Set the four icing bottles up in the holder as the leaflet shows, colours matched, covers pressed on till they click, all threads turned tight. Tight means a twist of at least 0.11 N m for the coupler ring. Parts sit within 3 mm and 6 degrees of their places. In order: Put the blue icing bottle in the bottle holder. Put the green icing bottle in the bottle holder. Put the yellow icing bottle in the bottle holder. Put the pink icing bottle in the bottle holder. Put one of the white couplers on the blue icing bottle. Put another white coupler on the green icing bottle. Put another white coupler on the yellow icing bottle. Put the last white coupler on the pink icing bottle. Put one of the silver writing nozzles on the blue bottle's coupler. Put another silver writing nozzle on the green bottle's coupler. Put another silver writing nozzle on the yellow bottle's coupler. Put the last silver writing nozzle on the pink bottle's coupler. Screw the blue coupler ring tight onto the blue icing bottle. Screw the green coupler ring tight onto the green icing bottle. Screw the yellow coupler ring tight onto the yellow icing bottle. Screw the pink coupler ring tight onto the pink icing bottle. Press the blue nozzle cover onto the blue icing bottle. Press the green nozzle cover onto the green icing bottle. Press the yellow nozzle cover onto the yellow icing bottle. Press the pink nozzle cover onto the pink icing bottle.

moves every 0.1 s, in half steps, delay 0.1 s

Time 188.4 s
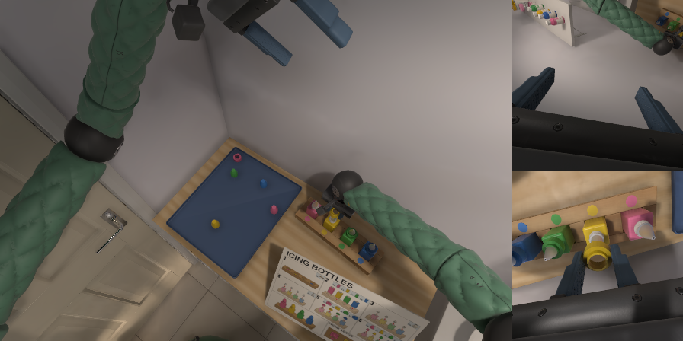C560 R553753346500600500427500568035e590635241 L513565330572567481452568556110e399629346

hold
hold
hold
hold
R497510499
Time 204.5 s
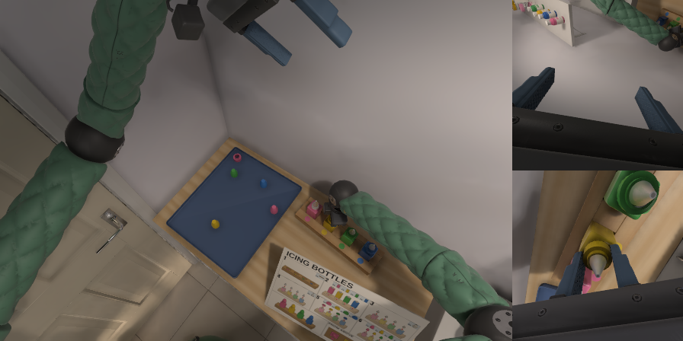C560 R553768346500600500493500400035e589645244 L513565330572567481452568556110e399629346

R497496497502520499500
R497496497502518499500
R497496499500518500500
R497496499500520500500e490506523
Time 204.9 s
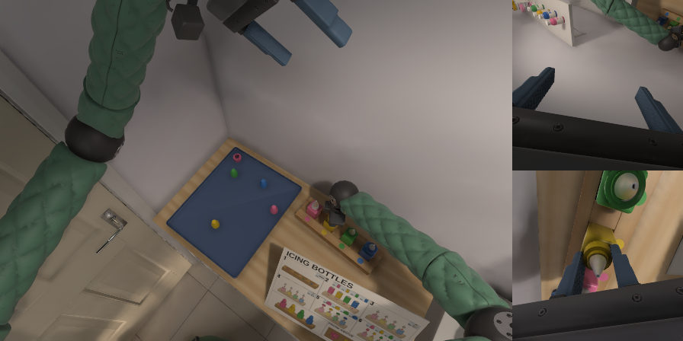C560 R553768346500600500476500403035e589645243 L513565330572567481452568556110e399629346

R497496499500520500500
R497496499500520500500
R497496499500518500500
R497496497502518499500
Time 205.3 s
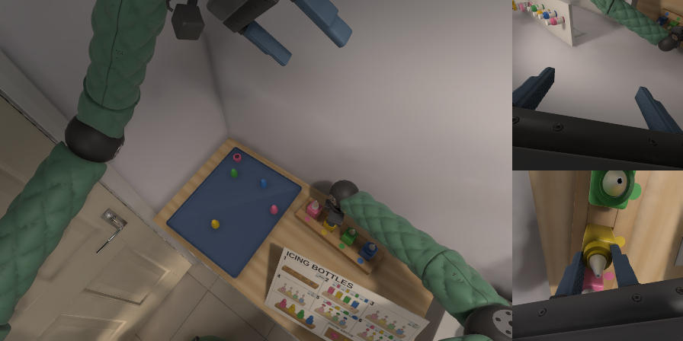C560 R553768346500600500464500407035e589644244 L513565330572567481452568556110e399629346

R497496497502520499500
R497496499500520500500
R497496499500520500500
R497496499500520500500
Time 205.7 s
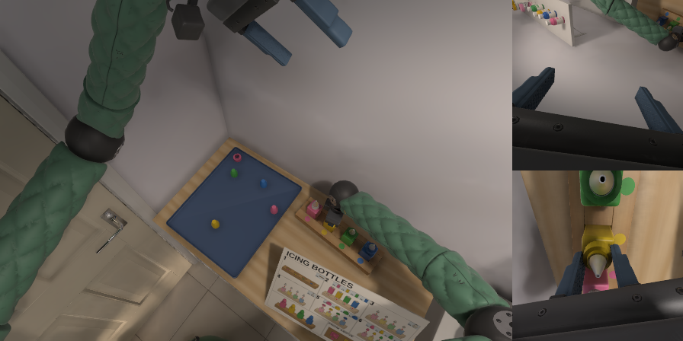C560 R553768346500600500451500413035e589645244 L513565330572567481452568556110e399629346

R497496499500496500500
hold
R497496497
hold
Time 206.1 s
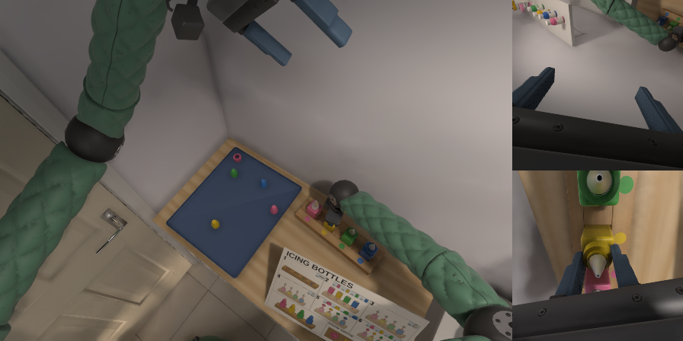C560 R553768346500600500451500413035e589645244 L513565330572567481452568556110e399629346

hold
R497496497500500500511
hold
hold
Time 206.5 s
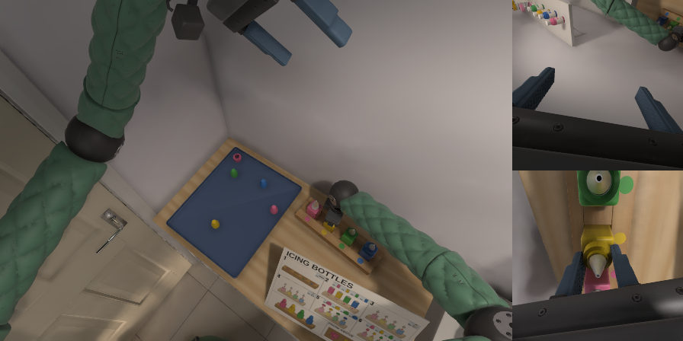C560 R553768346500600500451500413043e589645244 L513565330572567481452568556110e399629346

hold
R497492499500494500500
R497478499500476500500
R497460499500452500500
R494438500500422500500e498480505 Le506504498
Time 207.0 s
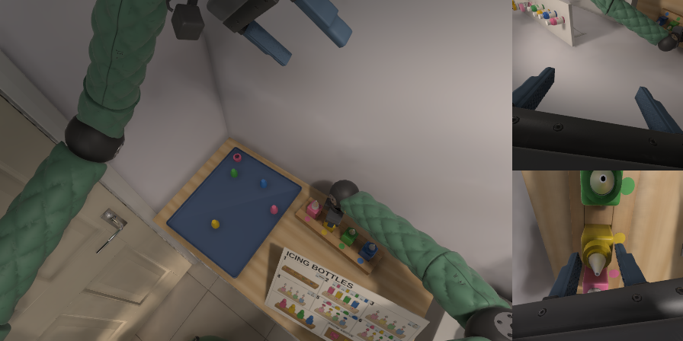C560 R553766346500600500457500410046e589644243 L513565330572567481452568556110e399629346

R487424505500400500500e497472510
R474418516499390498500e492472518
R462430523499386498503e485480534
R450450532500388500500
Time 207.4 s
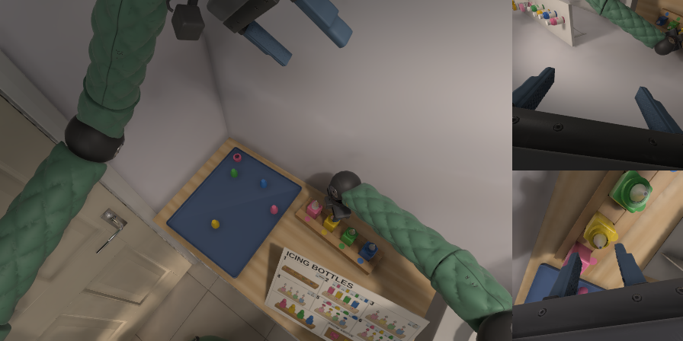C560 R551753348500600500521500402046e590638242 L513565329572567481452568556110e399629346

R441466540500388500500 L496498500
R427482550500390500500e463508577
R414490559500392500500e451506594
R405496565500394500500
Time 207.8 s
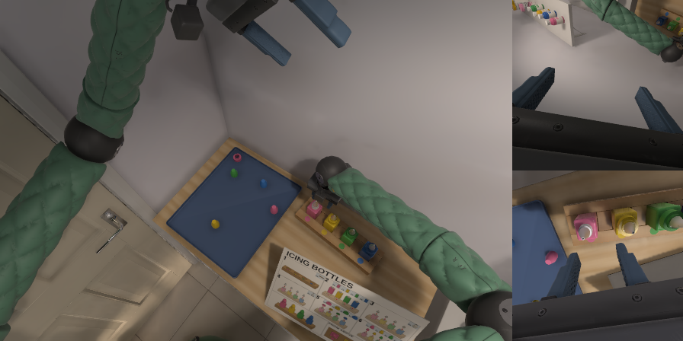C560 R539745356500600500585500447049e586636251 L513566330572567481452568556110e399629346

R401496566500394500500
R403496566500398500500
R404500568500398500500e430522596
R410508565500398500500e427524593
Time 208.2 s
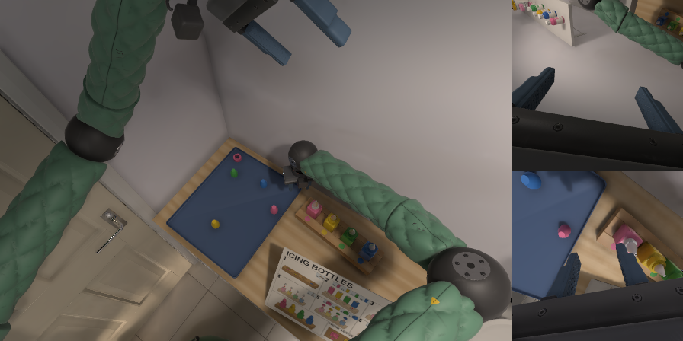C560 R518746372500600499596500528049e572637273 L513566330572567481452568556110e399629346

R409512570503400501500e422530591
R414520570503408501500
R413528575502414499500
R423538573500422500500
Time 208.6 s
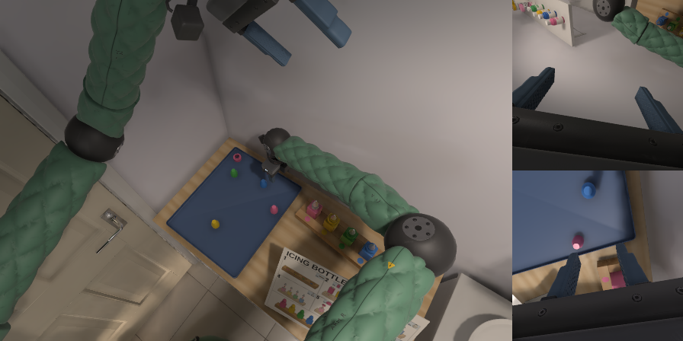C560 R502749386500600500561500579049e561640286 L513566330572567481452568556110e399629346

R424542575500426500500
R426546574502426499500
R429548571502428499500
R430548573502428499500
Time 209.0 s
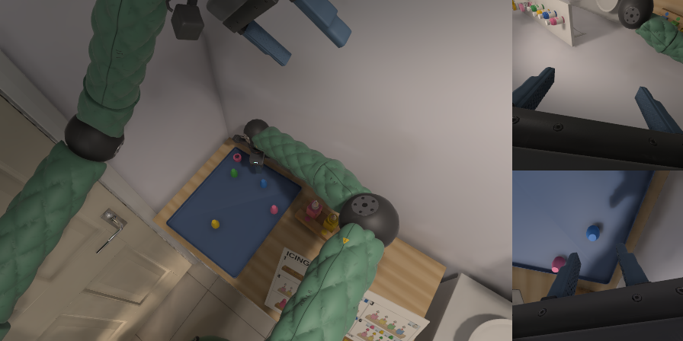C560 R486758401500600499511501599049e543650300 L513566330572567481452568556110e399629345

R430550573502430499500
R430550573502430499500
R431548570500430500500
R440540560502438499500
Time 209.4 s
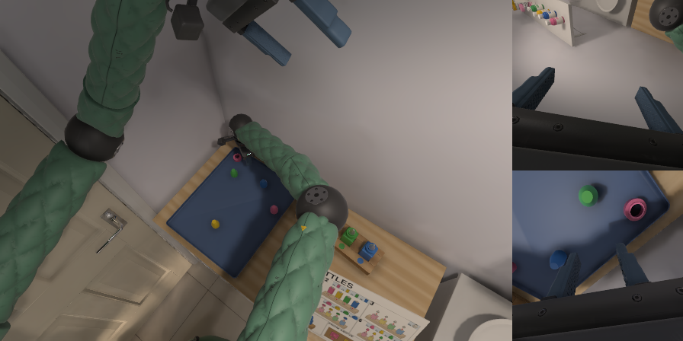C560 R471769417500600499460501592049e521662311 L513566330572567481452568556110e400629345

R452534549502450499500
R468522534502466499500
R479510519502478499500
R493502505
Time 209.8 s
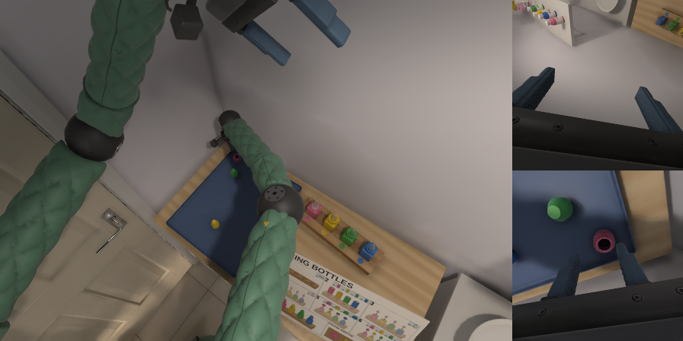C560 R461777428500600499430501571049e501672317 L513566330572567481452568556110e400629345

hold
hold
hold
R500510500e436530501
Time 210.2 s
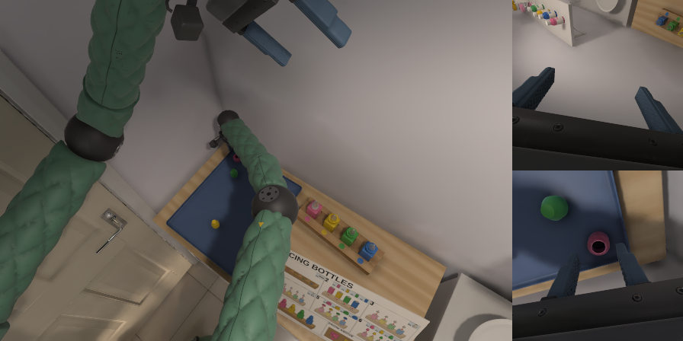C560 R460778429500600500427500568049e499673317 L513566329572567481452568556110e400629345

R500526500
R499538498
R500544494
R500534494
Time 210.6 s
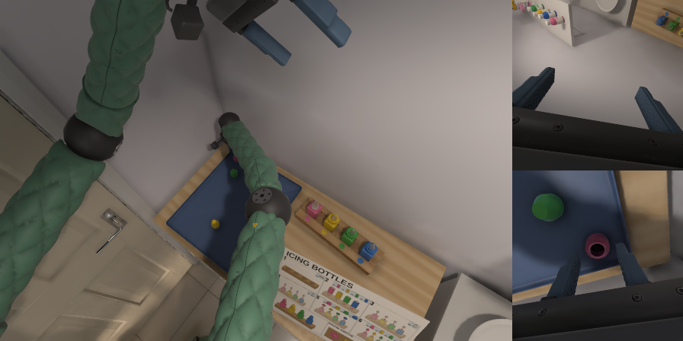C560 R461783430500600499427500568049e494676317 L513566330572567481452568556110e399629346

R498522494
R500506494
hold
hold
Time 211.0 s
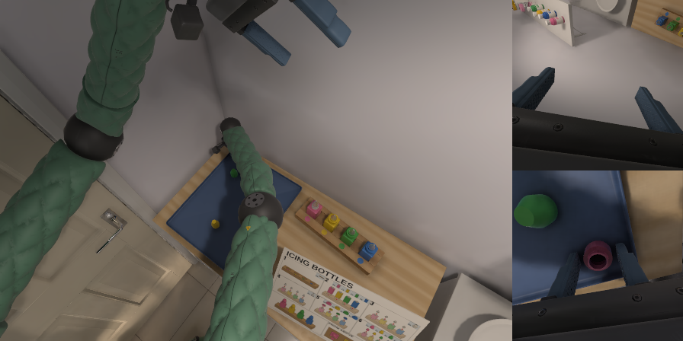C560 R461789430500600499427500569049e490681316 L513566330572567481452568556110e400629346

R499494496502500499475
hold
hold
hold
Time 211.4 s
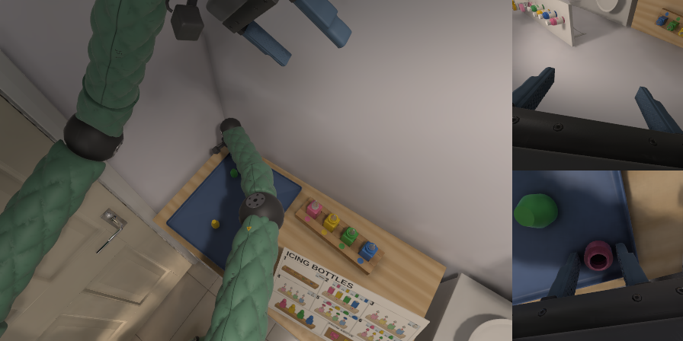C560 R461789430500600500427500569048e490681316 L513566330572567481452568556110e400629346

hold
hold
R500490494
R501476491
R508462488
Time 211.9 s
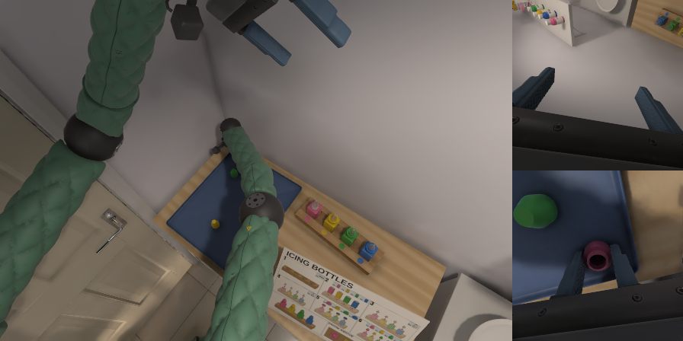C560 R461789430500600500427500569034e490680316 L513566330572567481452568556110e400629346

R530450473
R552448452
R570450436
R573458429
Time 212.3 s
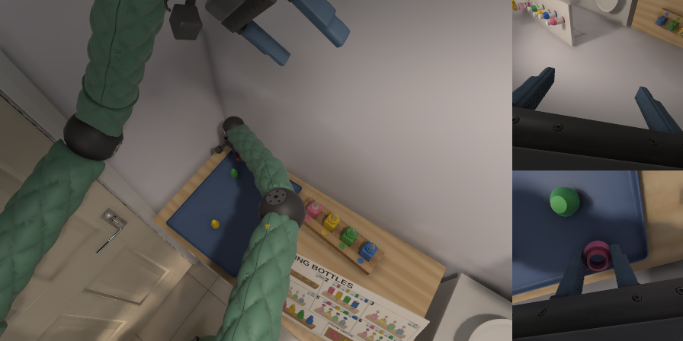C560 R467781425501600501427500569034e507672314 L513566330572567481452568556110e400629346

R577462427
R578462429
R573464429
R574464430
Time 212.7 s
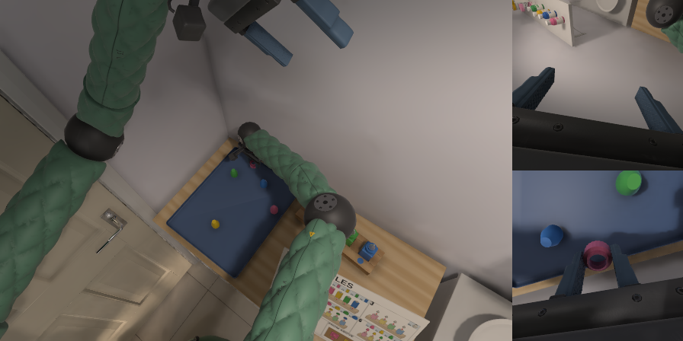C560 R482774410500600501427499568035e532663305 L514566329572567481452568556110e399629346

R575464428e571478455
R575464428e566476455
R575462428
R573464429
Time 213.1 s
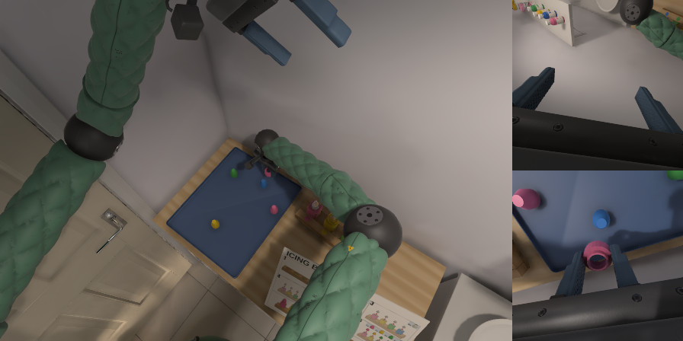C560 R498767396500600501427500568034e551654293 L513565330572567481452568556110e399629346

R576462430
R577462429
R576462430
R573464429
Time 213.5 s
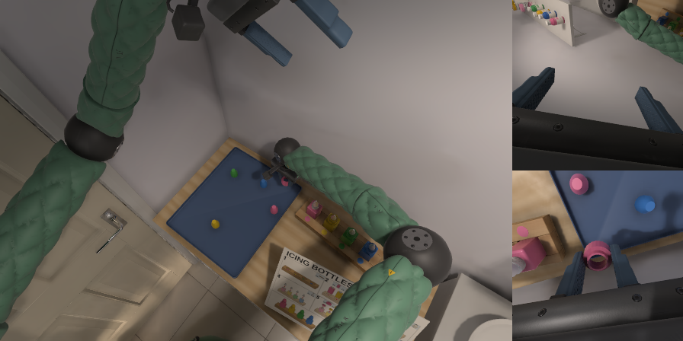C560 R514760382500600501427500568034e567649279 L513566330572567481452568556110e399629346

R573466429e547484439
R570466432
R563474441
R553484449
